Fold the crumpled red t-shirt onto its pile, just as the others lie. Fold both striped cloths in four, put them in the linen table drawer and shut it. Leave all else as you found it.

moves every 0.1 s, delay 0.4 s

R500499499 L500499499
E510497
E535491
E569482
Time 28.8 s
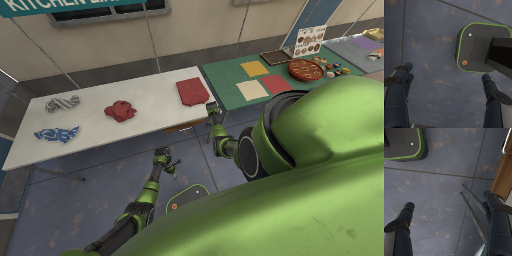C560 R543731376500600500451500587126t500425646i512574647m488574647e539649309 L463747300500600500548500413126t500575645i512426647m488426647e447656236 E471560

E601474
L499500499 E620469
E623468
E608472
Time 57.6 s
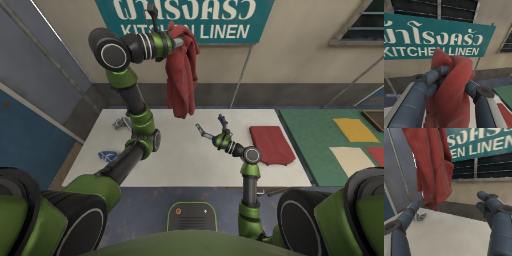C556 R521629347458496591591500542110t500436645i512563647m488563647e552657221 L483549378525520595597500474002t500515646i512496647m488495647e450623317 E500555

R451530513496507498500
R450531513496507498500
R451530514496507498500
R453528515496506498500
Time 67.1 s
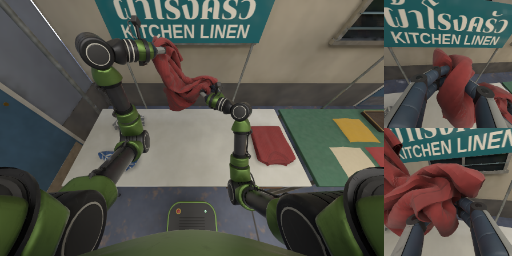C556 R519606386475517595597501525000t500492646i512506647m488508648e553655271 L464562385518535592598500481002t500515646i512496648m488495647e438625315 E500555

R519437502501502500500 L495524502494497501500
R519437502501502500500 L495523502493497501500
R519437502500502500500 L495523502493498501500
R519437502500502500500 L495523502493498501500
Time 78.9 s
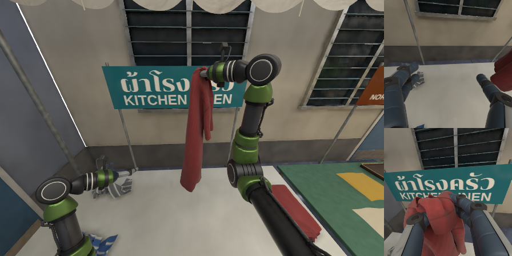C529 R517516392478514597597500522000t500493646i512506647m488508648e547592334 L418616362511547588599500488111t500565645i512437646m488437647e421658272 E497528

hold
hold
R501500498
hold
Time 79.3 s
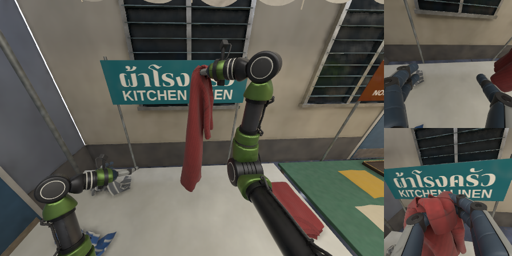C529 R517514392478514597597500522000t500493646i512506647m488508648e547592334 L418614362511547588599500488111t500565645i512437646m488437647e421658273 E497528

hold
hold
E501504
E503524
E506555
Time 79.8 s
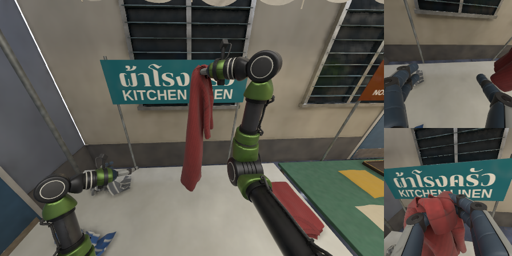C529 R517514392478514597597500522000t500493646i512506647m488508648e547592334 L418614362511547588599500488111t500565645i512437646m488437647e420659273 E497528

E509583
E511594
E509582
E506553
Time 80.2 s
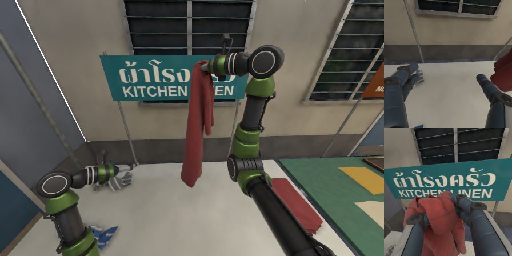C531 R518513392478514597598500522000t500493646i512506647m488508648e548591334 L419613363511547587599500487111t500565645i512437646m488437647e421657274 E497531

hold
hold
hold
hold
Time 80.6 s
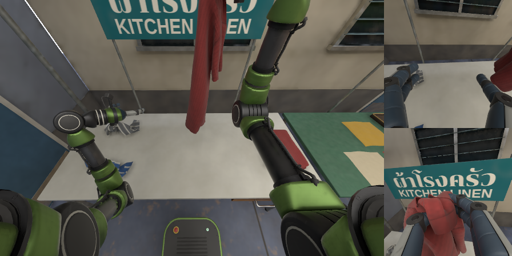C552 R524505394482514597598500518000t500493646i512506647m488508648e552583335 L425605368515547587599500483111t500565645i512437646m488437647e423650280 E500552

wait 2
R506501498
R511504497500501501500
R522509496500503501500
R532514496499504501500 L501499499
R543519495499505500500t500533478
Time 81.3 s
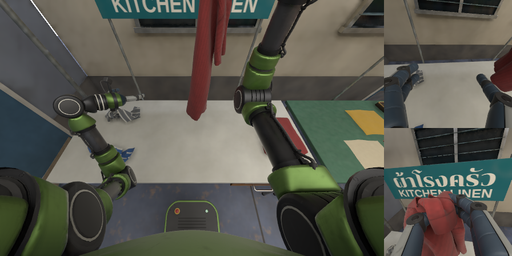C556 R525504395483514598598500517000t500493646i512506647m488508648e553582335 L425604370515547587598500483111t500565645i512437646m488437647e423649281 E500555

R550523494499506500500
R555525494499507500500
R556526494499507500500
R557526494499507500500
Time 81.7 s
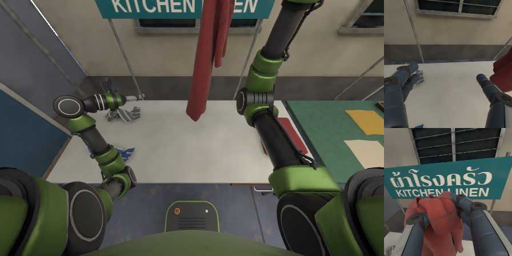C556 R531507394485514598599500515000t500493645i512506647m488508648e557585335 L426604370515547587598500483111t500565645i512437646m488437647e423649281 E500555

R556526493499507500500
R557526494499507500500
R556526494499507500500
R556527494498507500500
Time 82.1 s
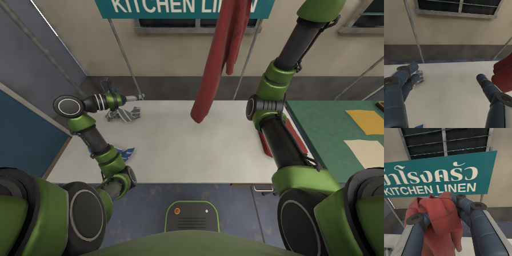C556 R547515393492515599600500508000t500493646i512506647m488508648e568592332 L425604370515547587598500482111t500565645i512437646m488437647e423649281 E500555

R553527493498507500500
R544530493498506500500
R533534494497505501500
R517540494496502501500
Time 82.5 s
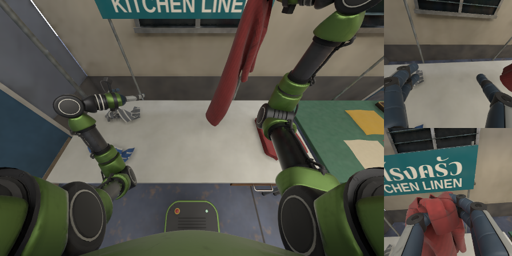C556 R565523392499516599600500501000t500493645i512506647m488508648e580599327 L425604370515547587598500482111t500565645i512437646m488437647e423649281 E500555

R502546495494500501500
R489551494493498500500
R481553495492497500500
R477555494492496500500
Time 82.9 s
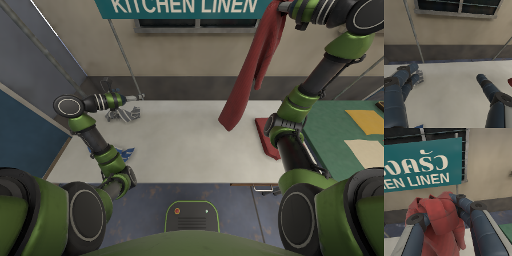C556 R579533390506518598600500494000t500493645i512506647m488508648e588607320 L425604370515547587598500482111t500565645i512437646m488437647e422649281 E500555

R475555494491496500500
R473554494491496500500
R471553494492496500500
R468552494492496500500
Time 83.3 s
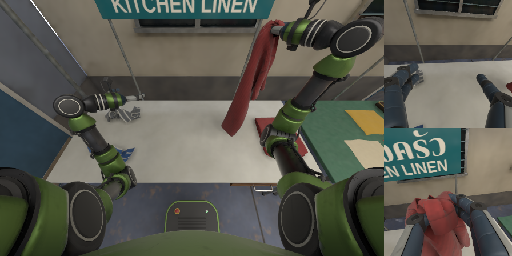C556 R579548389505525597600500495000t500493645i512506647m488508648e585618314 L425604370515547587598500483111t500565645i512437646m488437647e423649281 E500555

R465551494492497500500
R464549494492497500500
R462548494492497500500
R462548494492497500500
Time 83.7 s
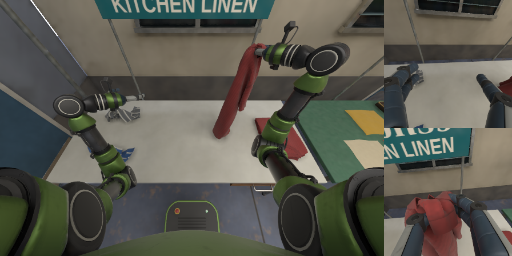C556 R571566388501533594600500499000t500493645i512506647m488508648e578629308 L425604370515547587598500483111t500565645i512437646m488437647e423649281 E500555

R462548494493497500500
R463548494493497500500
R463548494493497500500
R463548494492497499500
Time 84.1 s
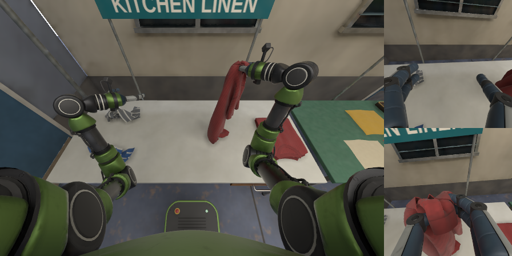C556 R559583386498541591600500503000t500493645i512506647m488508648e570638301 L425604370515547587598500483111t500565645i512437646m488437647e423649281 E500555

R462549494492497499500
R462549495492497499500
R463548495493497500500
R463548494493497500500
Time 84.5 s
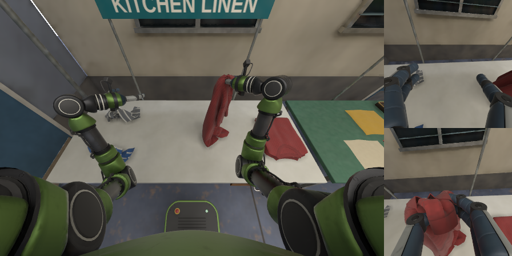C556 R547598385495548588600500506000t500493645i512506647m488508648e562645293 L425604370515547587598500483111t500565645i512437646m488437647e423649281 E500555

R463548494493497500500
R462548494493497500500
R462549494493497500500
R463548494493497500500
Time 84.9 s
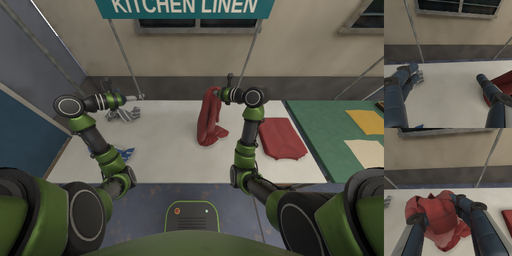C556 R535614384493556583600499509000t500493645i512506647m488508648e556650285 L425604370515547587598500483111t500565645i512437646m488437647e423649281 E500555

R463549494492496499500
R463548495492496499500
R462548494493496499500
R461547494493497500500
